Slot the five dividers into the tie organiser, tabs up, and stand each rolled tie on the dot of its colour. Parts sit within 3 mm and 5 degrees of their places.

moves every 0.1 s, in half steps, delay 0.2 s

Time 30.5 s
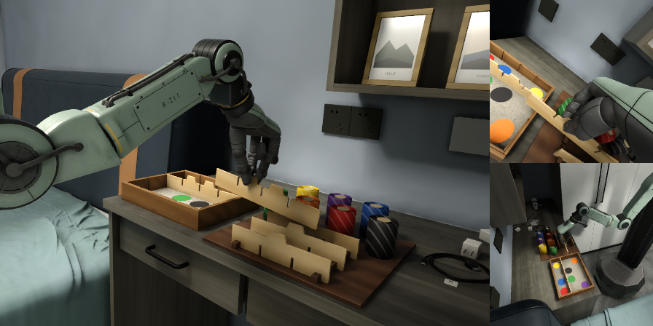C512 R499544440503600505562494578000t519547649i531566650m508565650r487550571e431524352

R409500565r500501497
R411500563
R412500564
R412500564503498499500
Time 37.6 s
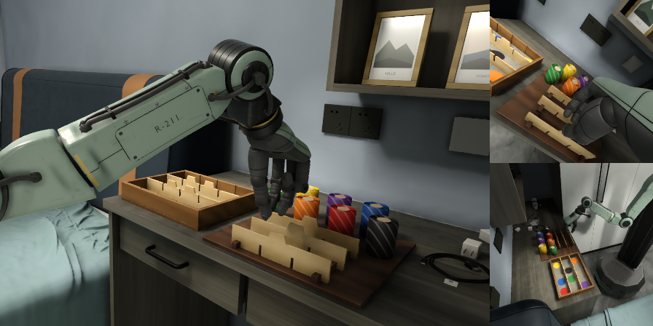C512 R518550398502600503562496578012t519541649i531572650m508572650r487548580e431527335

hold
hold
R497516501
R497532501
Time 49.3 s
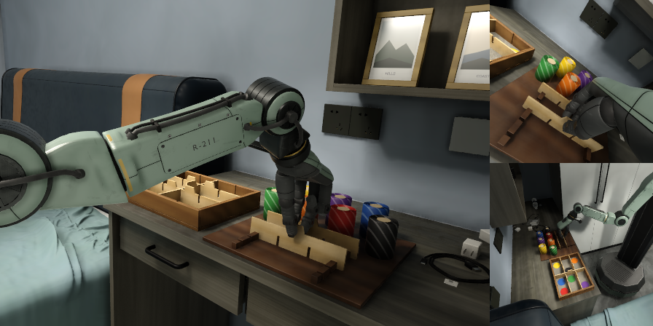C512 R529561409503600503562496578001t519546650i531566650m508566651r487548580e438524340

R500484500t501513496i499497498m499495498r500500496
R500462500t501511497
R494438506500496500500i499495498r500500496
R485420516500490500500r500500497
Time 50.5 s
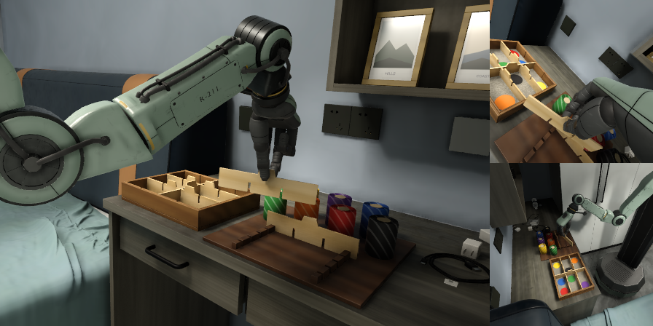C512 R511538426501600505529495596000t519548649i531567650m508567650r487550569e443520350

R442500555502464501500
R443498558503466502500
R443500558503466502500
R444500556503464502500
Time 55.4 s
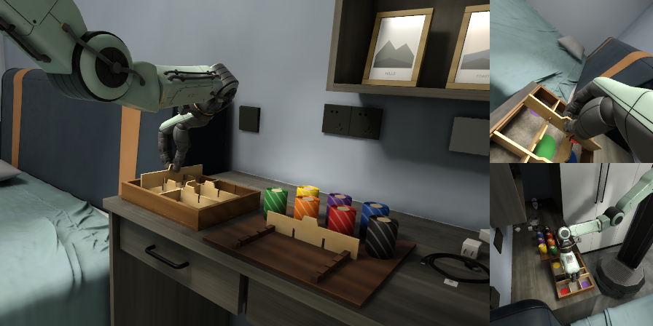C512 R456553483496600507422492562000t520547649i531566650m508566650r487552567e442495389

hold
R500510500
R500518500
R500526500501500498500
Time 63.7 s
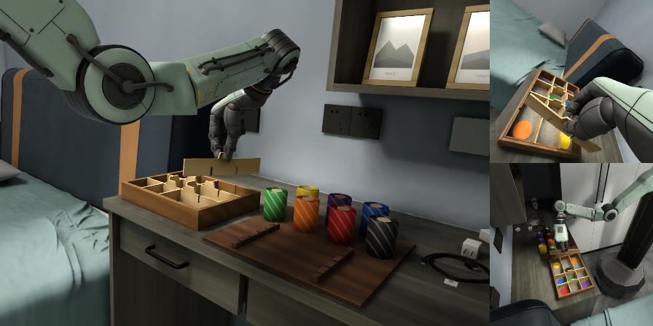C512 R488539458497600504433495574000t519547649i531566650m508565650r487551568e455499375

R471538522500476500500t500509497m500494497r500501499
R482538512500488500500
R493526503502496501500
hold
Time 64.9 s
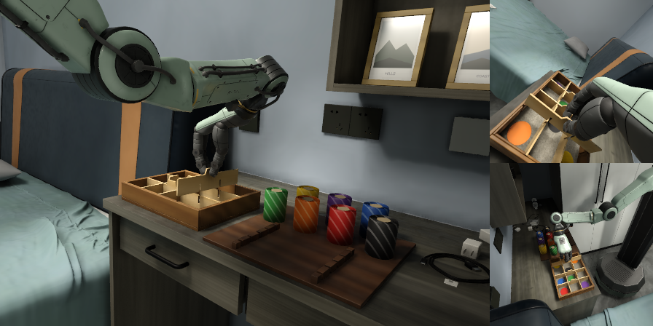C512 R483549462496600504419495559000t519547649i531566650m509565650r487552567e455494381

R501508503499500502500
R502508501
R502506501
R500504500502500497500
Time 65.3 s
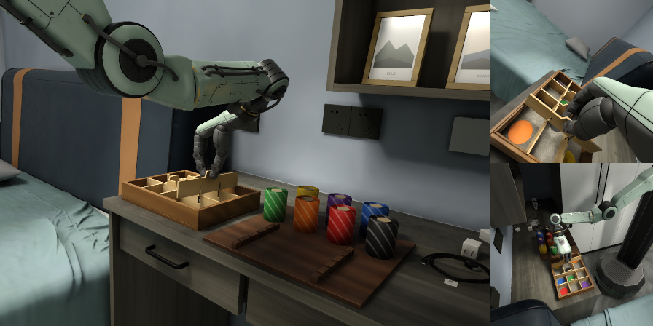C512 R483551462495600503419495559000t519547649i531566650m509565650r487552567e456492382

R498504499505500496500
R497504498505500496500
R498504496
R498504499501500498500
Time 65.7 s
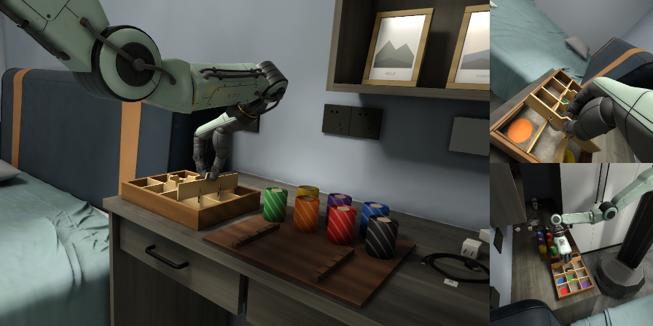C512 R483552462498600506419495559000t519547649i531566650m509565650r487552567e455495381

hold
hold
hold
R498508499
R498518499
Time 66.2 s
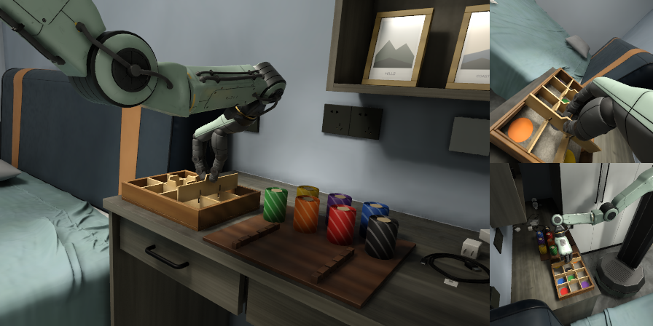C512 R483552462499600506419495558000t519547649i531566650m509565650r487552567e454495380

R498528499
R500532500
R500528500
R500520500t500507498i500497499m499495497
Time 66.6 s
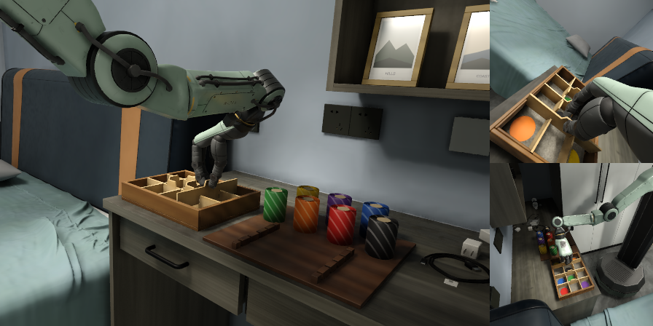C512 R482558462498600506419495558000t519547649i531566650m509565650r487552567e455495380

R500510500t500502499i500499500m500498499
R500504500t500499500i500501500m500501500
hold
Ri500501500m500501500
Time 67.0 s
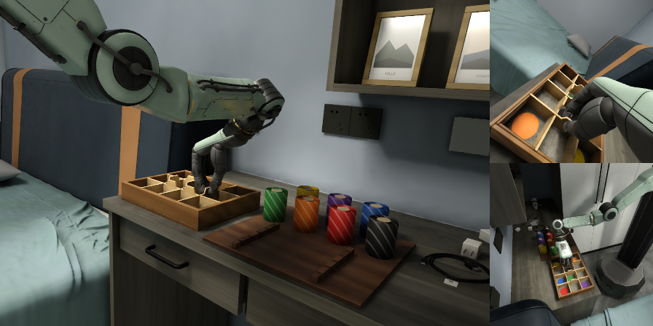C512 R482561462498600506419495558002t519545649i531567650m509566650r487552567e455495380

Rt500499500i500501500m500501500
Rt500497500i500503500m500503500
Rt500495500i500505500m500506500r500499504
Ri500504500m500505500r500497507
R500498500t500498500i500501500r500497508
R500482500m499500500r500499507
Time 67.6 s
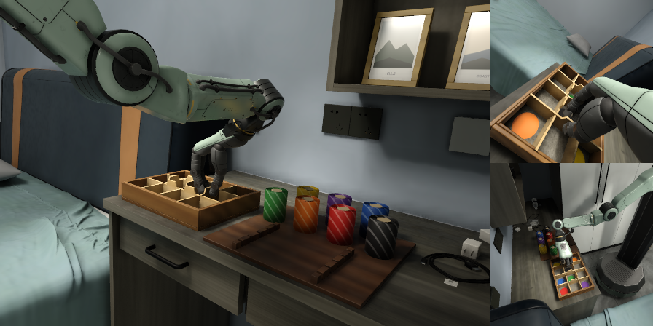C512 R482561462499600506419495558011t519541649i531571650m509571650r487551569e455495380

R500460500r500500505
R500448500r500500503
R500448500r500500502
R500464500
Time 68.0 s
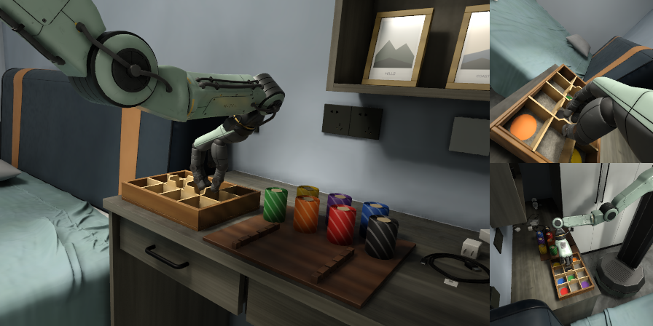C512 R482555462499600506419495559012t519540649i531571650m508572650r487549578e454496380

R500486500500500500500
hold
hold
hold
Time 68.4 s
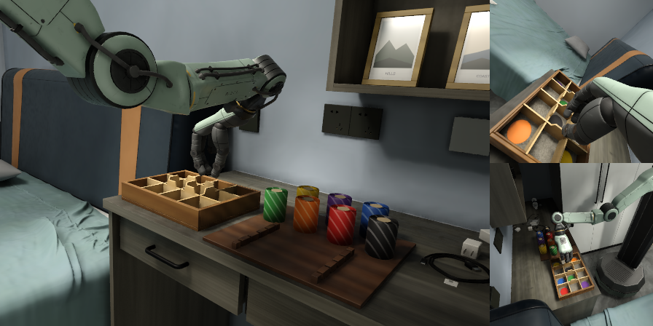C512 R482549462499600506419495559012t519540649i531571650m508572650r487549580e454496380

Rt500497501i500506502m500498498
Rt500483503i498522504m499487487
Rt500464502i494539502m499479465
Rt500457498i490542496m500485457
Rt501465495i492530494m501497459
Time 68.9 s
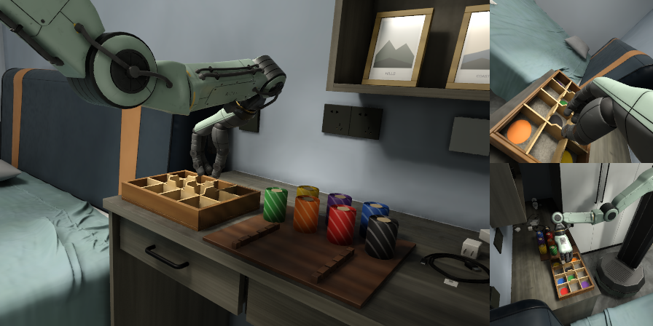C512 R482549462499600506419495559035t519522652i529596654m507556632r487549580e454496380

Ri495514496m501502476
Rt500492498
hold
hold
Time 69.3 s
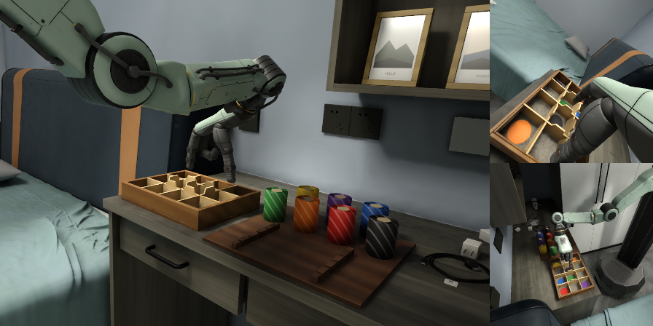C512 R482549462499600506419495559082t520487647i520625648m508553590r487549580e454496380

R517496489502506497500t500509502i499491502
R537494476504510493500t500512501i499488501
R559494465507516490500t500513501i500487501
R576496454507522486500t500511500i500490500
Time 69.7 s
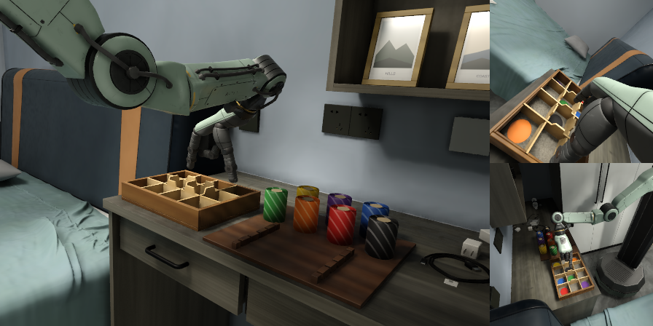C512 R486548459502600508421496562070t519495649i519616650m508553590r487549580e454498377

R583498450508524484500t500510500i500490500
R586500449507524483500t500511500i500490500
R586500449507524483500t500503500i500497500m500500499
R586502449508524484500t500499500i500499500m500499500
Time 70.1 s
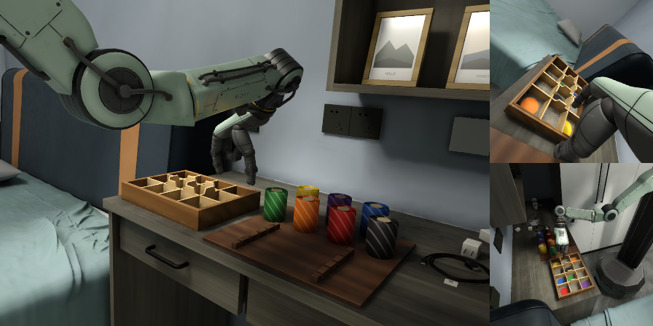C512 R505548449515598512433501574050t519509649i519602650m508553590r487549580e456504367

R586502449508524484500t500501500i500498500
R585500451507524483500t500500499i500499500
R585500451507524483500t500505500i500495500m500500499r500500499
R585502451507524483500t500501500i500499500m500501500r500499500
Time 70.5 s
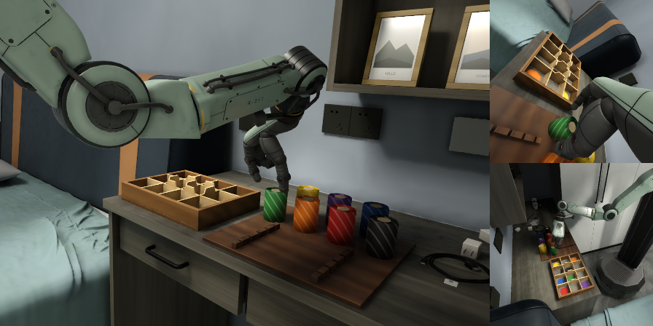C512 R522548439527595514446503584047t519510649i519600650m508552590r487549580e458507359

R586502449508524481500t500503500i500499500
R586502449508524481500t500501500i500501500r500500501
R585502451508524484500i500501500
R584502452508524484500
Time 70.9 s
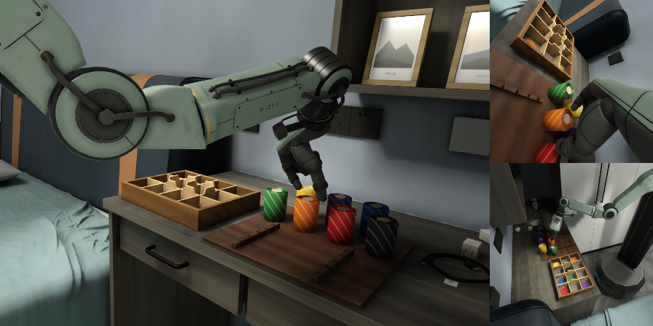C512 R544548426543590512465504594044t520513649i519598650m508553590r487548580e460509352

R584500452508524481500
R580502455507522483500
R565502464504518486500
R545500475504514491500
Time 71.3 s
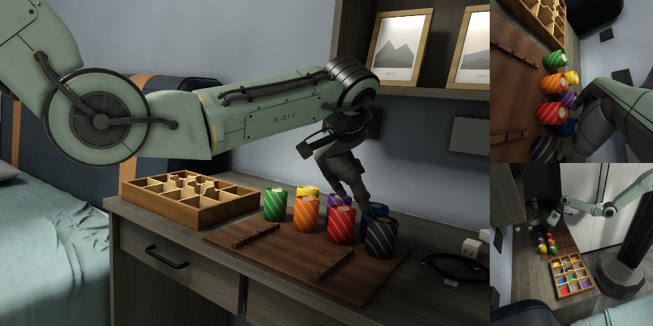C512 R561548416554584509481501598044t520513649i519599650m508553590r487548580e463508347

R524498489
R506500499501502496500
R499500502499500497500
hold
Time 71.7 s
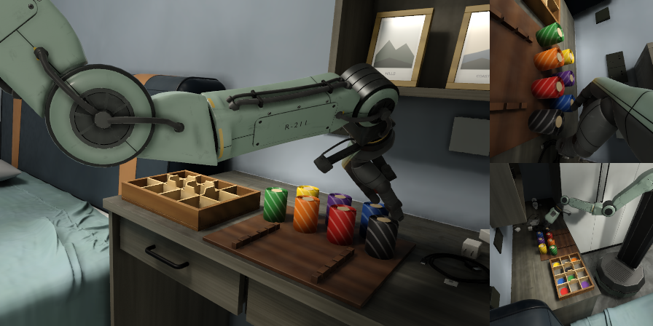C512 R570548411559580507489500599044t520513649i519599650m508553590r487548580e464508346

R500500500
R499514502
R497528501
R497534501
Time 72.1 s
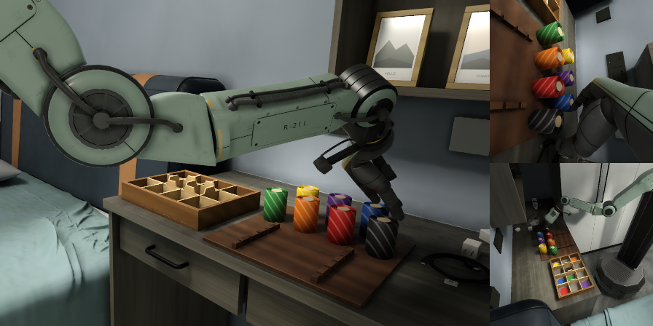C512 R570549411559580506489500599044t520513649i519599650m508553590r487548580e464508346

R500534500t500502500i500498500
R500526500t500505500i500495500
R498516499t500505500
Rt500505500i500495500
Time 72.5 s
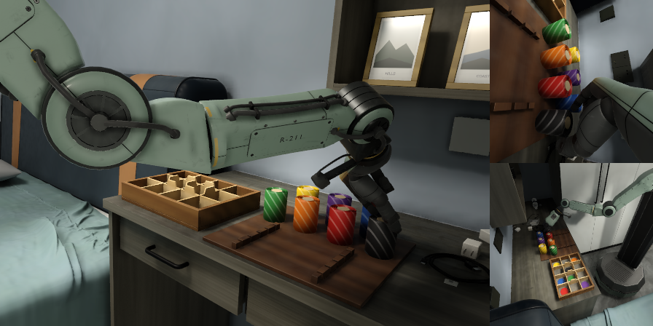C512 R569556412559580506489500599041t520515649i519597650m508553590r487548580e463508346

R500502500t500504500i500495500
Rt500504500i500495500
Rt500504500i500495500
Rt500501500i500498500
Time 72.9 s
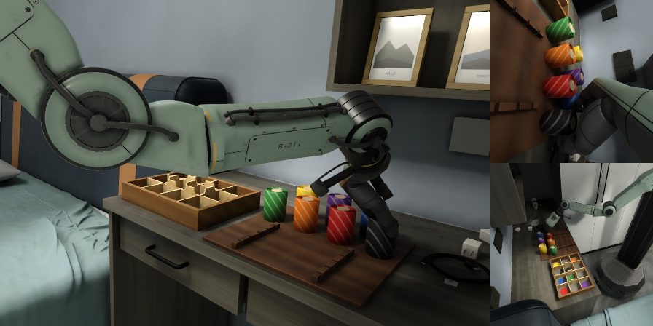C512 R569557412559580506489500599033t520520649i519591650m508553590r487548580e463508346

Rt501505499i501494499m500500498r500500498
R500496500t501508499i501491499m500499496r500500496
R500478500
R497452501t500510499i501491499m500500496r500500496
R489426505m500500496r500500497
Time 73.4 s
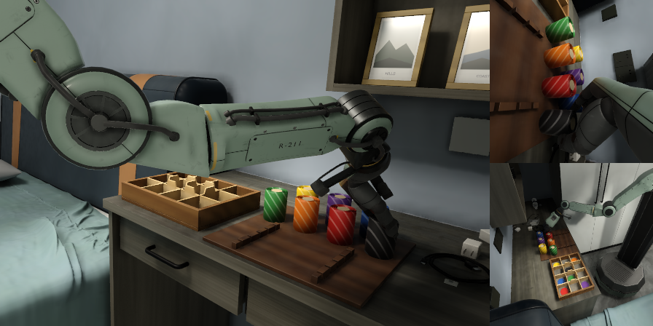C512 R569554412559580507489500599031t520521649i520590650m508552586r487548576e463508346

R477412513m500500496r500500497
R454418527m500500496r500500497
R433436540
R417458550m500500496r500501497
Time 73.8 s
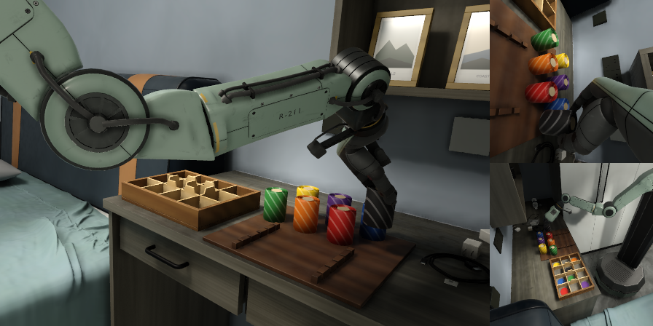C512 R562537416559580507489500599031t520521649i520590650m508552580r487549572e461510347

R407474554
R406488553m500501497r500501497
R407494554502500501500
R406498556m500502499r500501498
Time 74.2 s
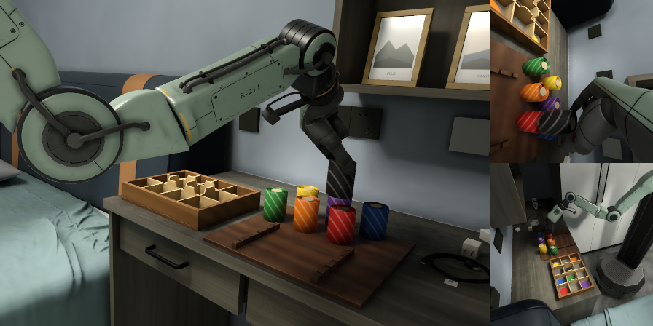C512 R545532426560580506489500599031t520521649i520590650m508553577r487550569e450515351

R407500554
R406500553r499502499
R404500554
R406500556
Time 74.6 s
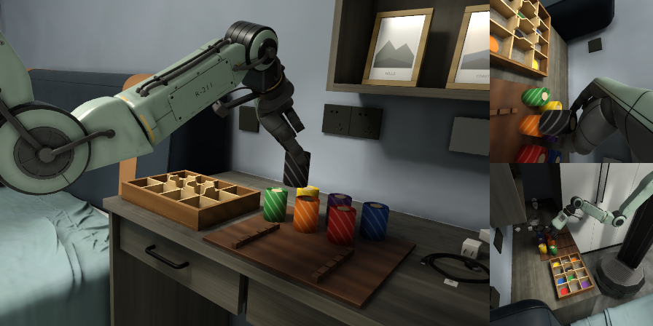C512 R521531439559580507489500599032t520521649i520590650m508554576r486552567e439520353

R407500554
R406500553502498501500
R406502553
R407504554
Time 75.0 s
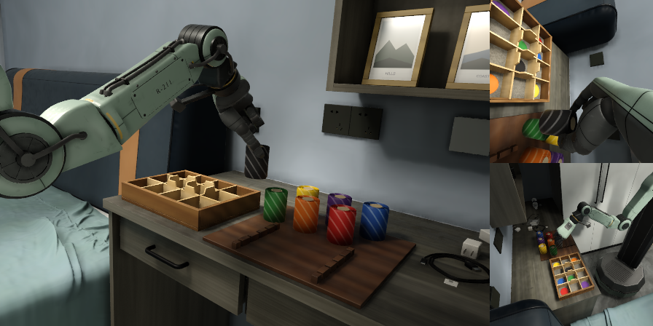C512 R501531452559580508489499599032t520521649i520590650m508555576r486552567e430522356

R408510552
R412520550
R419530547501500503500
R442538534
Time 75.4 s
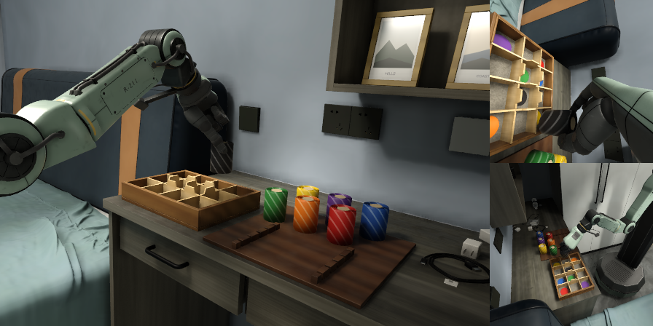C512 R483534462559580507489499599032t520521649i520590650m508555576r486552567e422523359

R467538517
R488526507
hold
R501500498
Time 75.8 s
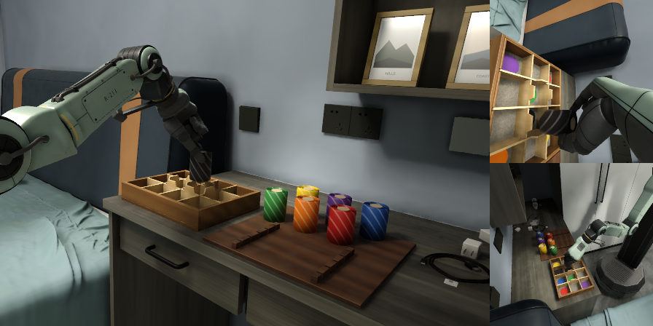C512 R475541467558581507489499599032t520521649i520590650m508555576r486552567e418524359

hold
hold
hold
R500506500501500498500
R501516503499500497500
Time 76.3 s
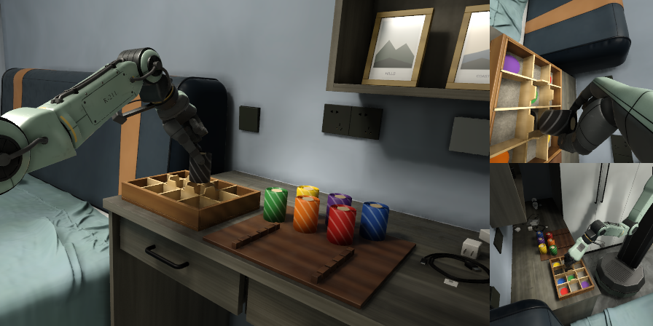C512 R475541467558581508489499599032t520521649i520590650m508555576r486552567e418524359

R499528502
R500536500
R501550498
R500552500
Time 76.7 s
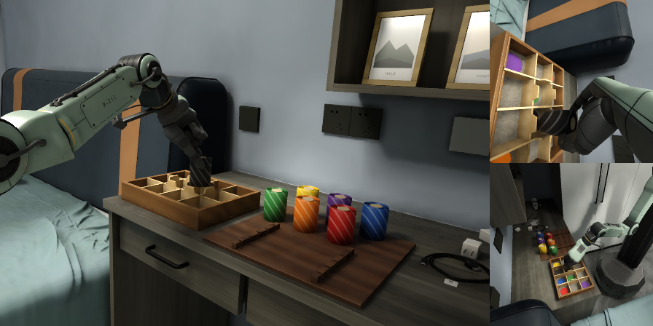C512 R475547467559580507489499599032t520521649i520590650m508555576r486552567e417525357

R500542500
R500528500t501507499i501493499
R500514500t500502500i500498500
R498506499t500499500i500501500
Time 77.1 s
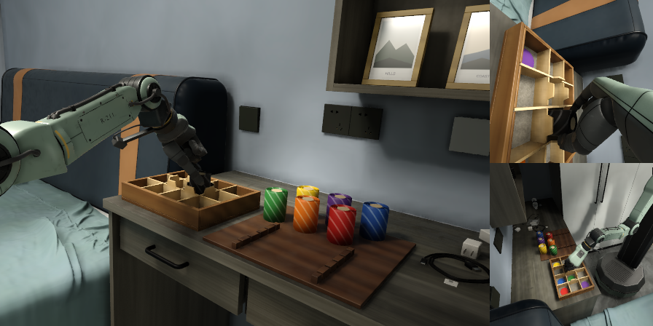C512 R475556467559580507489499599032t520521649i520590650m508555576r486552567e416525355

hold
R500500500t500499500i500501500
Rt500499500
Rt500497500i500503500
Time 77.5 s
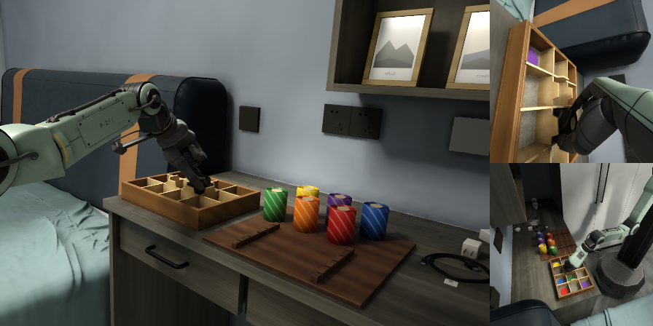C512 R475557467559580508489499599035t520519649i520592650m508555576r486552567e416526355

Rt500495500i500506500m500499504r500498504
R503494499t500499500i500502500m500498508r501497507
R509476497t500497500i500503500m500498509r501497508
R524460492t500497500i500503500m500500507r500499507
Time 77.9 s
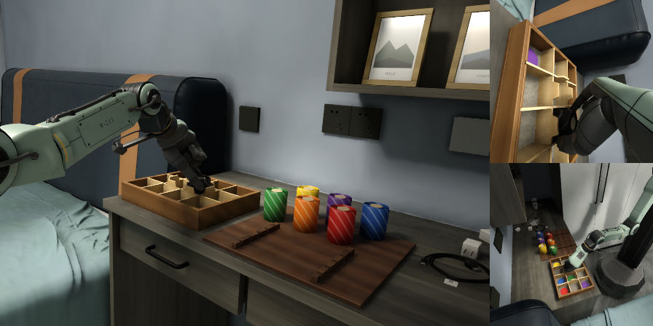C512 R475557467559580508489499599040t519516649i520596650m508553580r486550571e416526355

R555456481m500500505r500500505
R582460470r500500503
R599472467m500500502r500500502
R604484465499500497500
